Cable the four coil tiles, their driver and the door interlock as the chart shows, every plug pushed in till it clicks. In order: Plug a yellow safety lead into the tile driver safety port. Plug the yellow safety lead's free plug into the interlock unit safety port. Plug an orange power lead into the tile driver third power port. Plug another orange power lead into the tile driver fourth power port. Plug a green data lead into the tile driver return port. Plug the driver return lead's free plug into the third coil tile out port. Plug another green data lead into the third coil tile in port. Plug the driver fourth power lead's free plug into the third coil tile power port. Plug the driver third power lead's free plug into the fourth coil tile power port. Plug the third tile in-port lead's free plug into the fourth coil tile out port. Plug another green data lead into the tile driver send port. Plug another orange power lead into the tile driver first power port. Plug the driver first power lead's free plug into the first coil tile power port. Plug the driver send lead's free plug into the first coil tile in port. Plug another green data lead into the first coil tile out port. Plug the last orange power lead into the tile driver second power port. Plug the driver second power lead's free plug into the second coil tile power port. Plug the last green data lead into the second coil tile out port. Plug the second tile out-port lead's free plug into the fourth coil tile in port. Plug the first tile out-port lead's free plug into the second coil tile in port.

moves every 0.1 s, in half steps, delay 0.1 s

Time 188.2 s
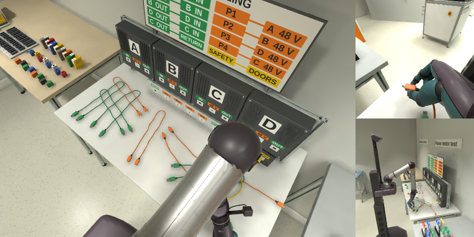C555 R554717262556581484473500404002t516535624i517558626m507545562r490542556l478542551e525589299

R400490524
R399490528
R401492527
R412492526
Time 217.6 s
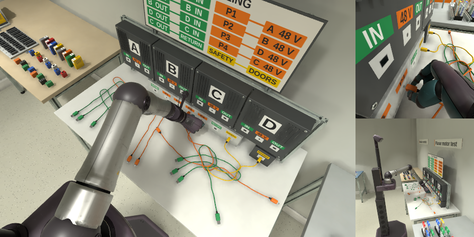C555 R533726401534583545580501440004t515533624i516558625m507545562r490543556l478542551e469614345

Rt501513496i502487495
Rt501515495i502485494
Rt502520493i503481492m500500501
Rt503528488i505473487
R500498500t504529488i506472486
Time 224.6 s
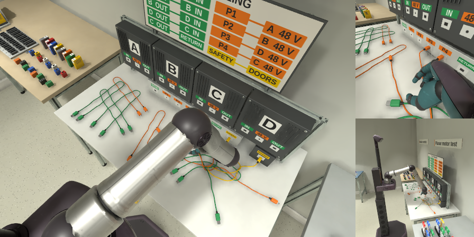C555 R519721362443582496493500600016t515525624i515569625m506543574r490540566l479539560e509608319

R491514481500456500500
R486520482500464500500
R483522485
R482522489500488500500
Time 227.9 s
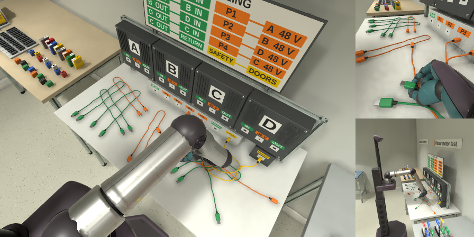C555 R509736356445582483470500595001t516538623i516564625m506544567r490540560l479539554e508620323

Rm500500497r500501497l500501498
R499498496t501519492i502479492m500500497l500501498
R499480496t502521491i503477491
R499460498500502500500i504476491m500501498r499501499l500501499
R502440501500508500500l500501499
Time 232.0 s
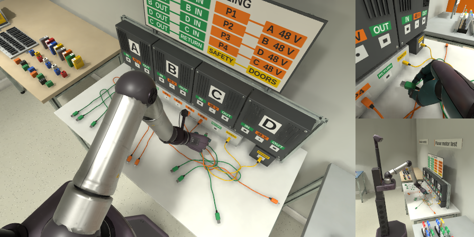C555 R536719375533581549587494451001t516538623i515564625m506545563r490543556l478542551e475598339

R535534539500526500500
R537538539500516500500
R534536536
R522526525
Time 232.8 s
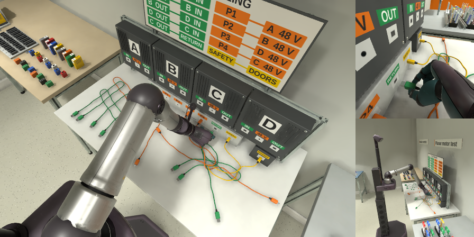C555 R544727384539581543579494439001t515538623i515564625m506545563r490543556l478542551e480610341

R511498507503500497500
R517498513504500495500
R519498515
R515498512
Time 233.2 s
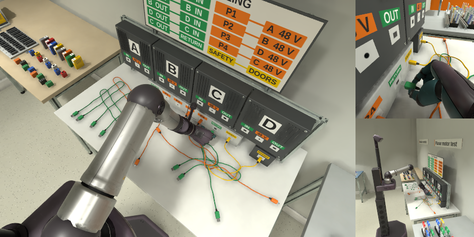C555 R545727386541580544579493439001t515538623i515564625m506545563r490543556l478542551e480612341

R512498509
R510498509
R507498506t501522490
hold
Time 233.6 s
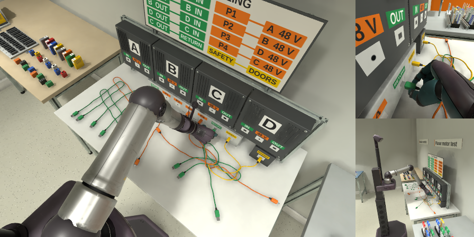C555 R547727387541580544579493439001t515538623i515564625m506545563r490543556l478542551e481613341

hold
hold
hold
R501500502t504524489i505474489
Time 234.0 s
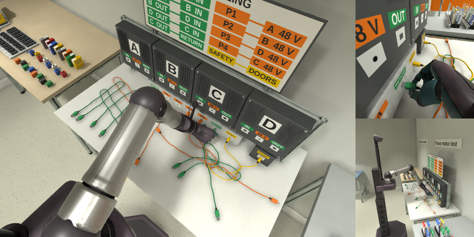C555 R547726387541580544579493439001t514538623i515564625m506545563r490543556l478542551e481613341

R502500507t504526488i505472488
R504498509
R505498512t504527488
R504498516
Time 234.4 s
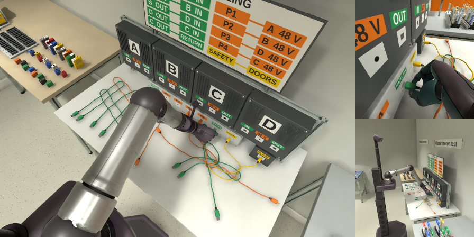C555 R548727388541580544579493439001t514539623i517564625m506545563r490543556l478542551e481614341

R505498520
R506498522
R508498525
R508498523t506524488
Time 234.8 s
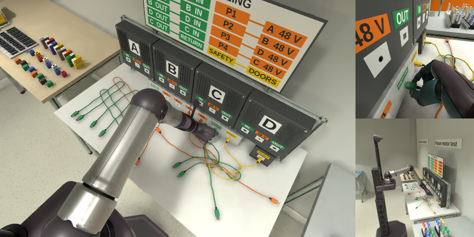C555 R548727389541580543578493438000t512540622i516565625m506545563r490543556l478542551e482615341

R506498522
R507498521
hold
hold
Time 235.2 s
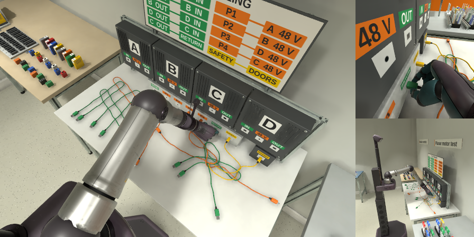C555 R549727390542580543578493438000t512541622i516566625m506545563r490543556l478542551e482616341

hold
hold
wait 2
R503498505t503512495i501484495
R501498498t500501500i500499500
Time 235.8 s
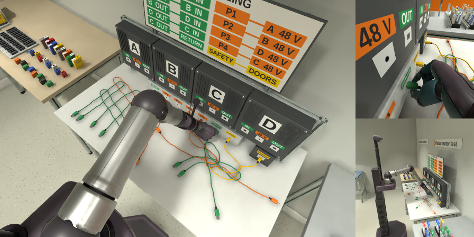C555 R549726391542580543578493438000t511540622i516566625m506545563r490543556l478542551e482616341

R499498496t500498500i500502500
Rt501496500i501504500
R494490490t501496500i501503500
R486480482
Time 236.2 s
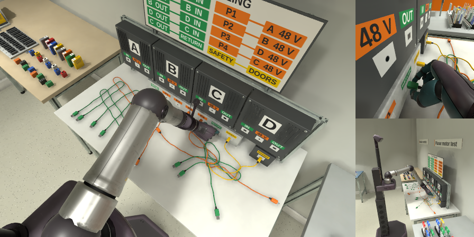C555 R549726391541580544579493439006t511537622i516570625m506545563r490543556l478542551e482615341

R472466467t501493501i500499500m500499503r500499502l500499501
R458460455t502492502i499497500m500499507r500499503l500499503e467440499
R450458447500498500500t503492502m500498507r500498507l501497504e461434498
R447462444500496500500t502494501i499499500m500500506r500500505l501499505e461440498
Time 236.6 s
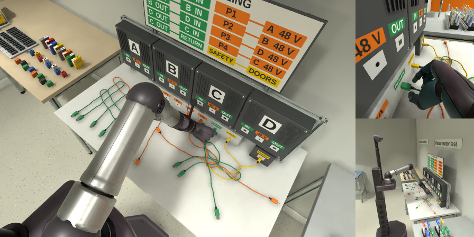C555 R543721385541580545579493439012t513529624i516569626m506543569r490541559l478540554e478606341

R452470448500490500500m500500502r500499503
R461478452500482500500t501498500m500500502r500500502l500500503
R469484461500472500500m500500502r500500502
R474492466499464502500r500500502l500500502
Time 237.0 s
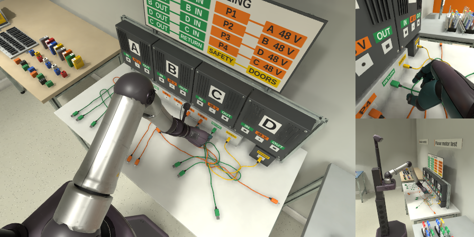C555 R536717378537579548584493446015t515526624i515569626m507543572r490541563l479539558e473598340

R481496470499460502500m500500502r500500502
R486500475499456502500m500501502
R489502478499456502500r500500502
R491504481499456502500
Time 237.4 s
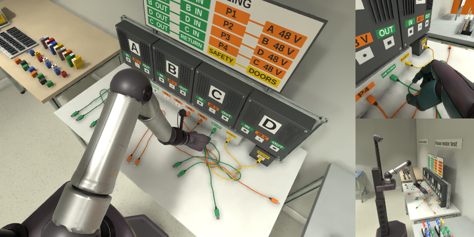C555 R533717374525580555594493467016t515526624i515569626m507543574r490541565l478539559e474595338

R490502483499458502500
R492502485501458502500
R492502485501458502500
R492502485501456502500
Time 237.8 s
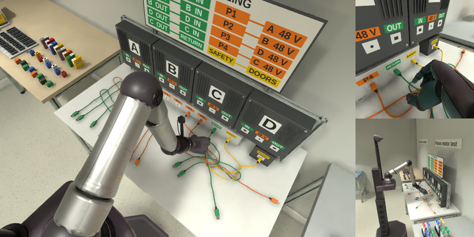C555 R532717372511580558599494489016t515526624i515569626m507544574r490541566l478539559e482594334

R492502485499456502500
R492502485499456502500
R492502485499458502500
R492502485499458502500
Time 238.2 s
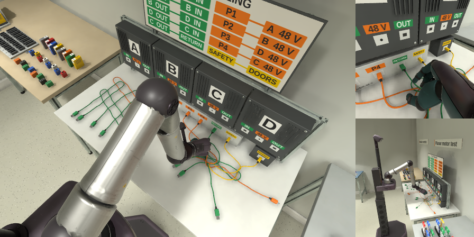C555 R530718370497581559599495512016t515526624i515569626m507544574r490541566l478539559e491593328

R492502485500458500500
R491502487502456501500
R491502487499456502500e545504463
R491502487499456502500
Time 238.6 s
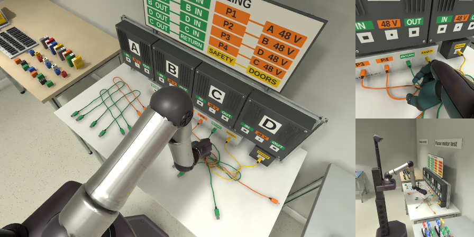C555 R528718368483581557594495535016t515526624i515569626m507544574r490541566l478539559e499594322

R492502485499458502500
R492502485499458502500
R493502488500458500500
R491502487500458500500
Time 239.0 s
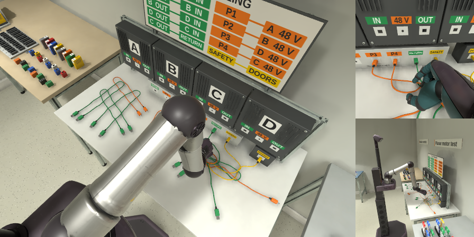C555 R526719366470581551583496555016t515526624i515569626m507544574r490541566l478539559e505594316

R491502487500458500500
R491502487499458502500
R491502489498456501500
R491502487498456499500
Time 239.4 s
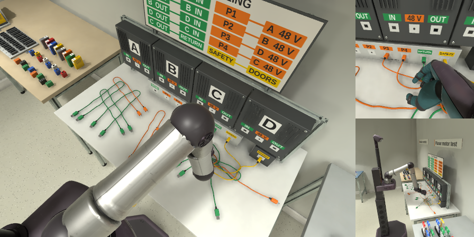C555 R524719365459581542568497573016t515526624i515569626m507544574r490541566l478539559e509596312

R491502489498456499500
R491502487500458500500
R491502489500458500500
R489502489500458500500
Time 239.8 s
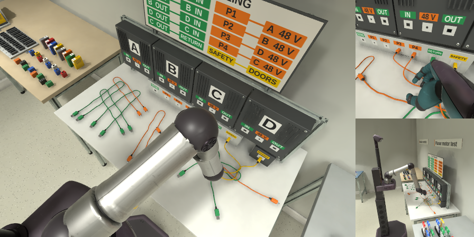C555 R523720363451581531549497587016t515526624i515569626m507544574r490541566l478539559e511598312

R489502489498458501500
R488502491498458501500
R489502489498458499500
R489502489498458499500
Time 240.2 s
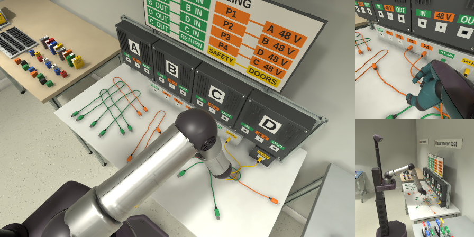C555 R521721361445581518528498596016t515526624i515569626m507544574r490541566l478539559e510601314

R489502489498458499500
R488502491498458499500
R488502491498458499500
R488502491500458500500
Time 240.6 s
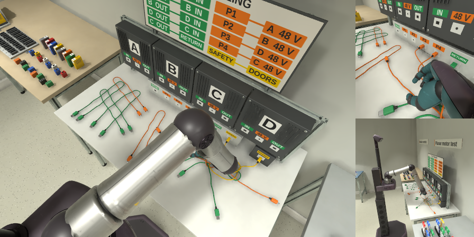C555 R519721359442582504505499600016t515526624i515569626m507544574r490541566l478539559e510604317

R488502491500458500500
R486502490500456500500
R486504490498456499500
R486502490498456499500
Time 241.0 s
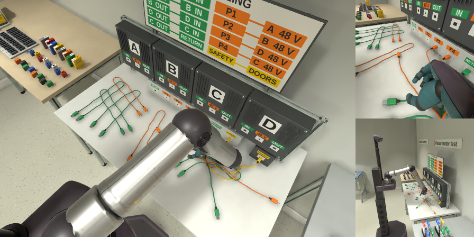C555 R517722357443582490482499598016t515526624i515569626m507544574r490541566l478539559e508608320

R484506489498454499500
R481508486498452499500
R479514484500458500500
R477518485500466500500
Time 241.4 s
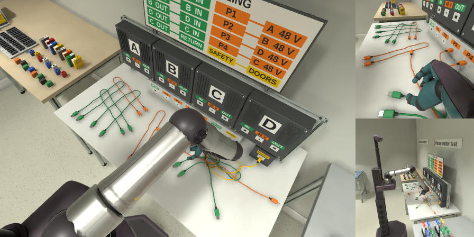C555 R515723355448582476458500591016t515526624i515569626m507544574r490541566l478539559e506613323

R479522486500478500500
R480522488
R488516492501494498500
hold
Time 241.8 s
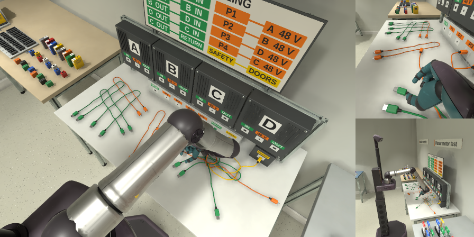C555 R512726353451582471449500586016t515526624i515569626m507544574r490541566l478539559e505616325

hold
R499500498500500500500
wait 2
R486518490
R473538484499502502500
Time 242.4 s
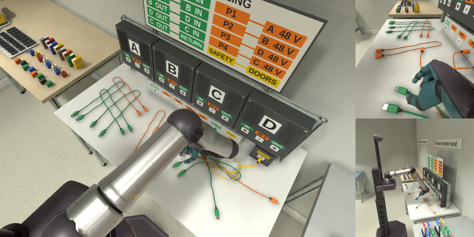C555 R512727353451582471449500586016t515526624i515569626m507544574r490541566l478539559e505616325

R464552480
R466550480
R475534485
hold
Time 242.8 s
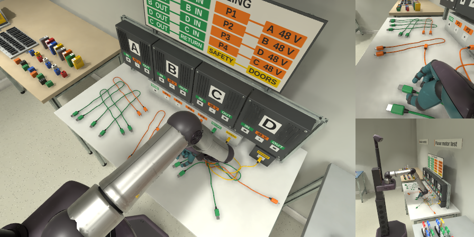C555 R507734350450581471450500586016t515526624i515569626m507544574r490541566l478539559e505621326

hold
hold
hold
Rt500504500i500495500
hold
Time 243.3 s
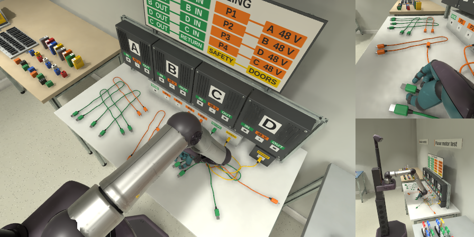C555 R506736349450582471450500586016t516526624i515568625m507544574r490541566l478539559e505621326

Ri500494500
Rt499503501i500494500
Rt499503501i500493500
Rt499504500i500493499
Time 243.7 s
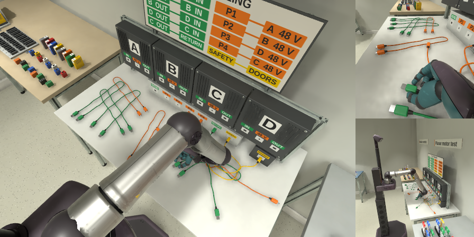C555 R506736349450582471450500586009t516530625i515563626m507544574r490541566l478539559e505621326

Rt499506500i501493500
Rt499506498i501493498r500500499
Rt500513496i502487495m500500497r500500497l500500498
Rt501521492i504480491
